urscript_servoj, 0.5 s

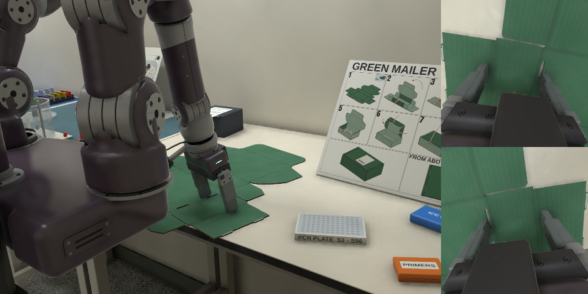R joints -21 -1 66 99 -52 9 86, 352 -105 18, 21 -5 -98, -25 -97 0, 90. L joints 4 19 43 100 29 8 -47, 428 200 17, 20 -5 -98, -25 -97 0, 90. Torso joints 727. Base. Camera -353 -722 448, 72 61 -32, 63 -77 -6
servoj([-0.3729, -0.0248, 1.1542, 1.7292, -0.8990, 0.1620, 1.5072]) # right
rq_move(12) # right
servoj([0.0701, 0.3383, 0.7510, 1.7406, 0.5147, 0.1350, -0.8240]) # left
rq_move(11) # left
set_torso([0.727])
set_base([0.000, 0.000, 0.0000])

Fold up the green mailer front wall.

servoj([-0.2569, 0.1975, 0.8965, 1.7845, -0.8798, 0.1123, 1.3012]) # right
rq_move(11) # right
servoj([-0.0036, 0.5641, 0.4229, 1.8707, 0.3079, 0.0882, -0.4375]) # left
set_torso([0.726])
set_base([0.000, 0.000, -0.0002])
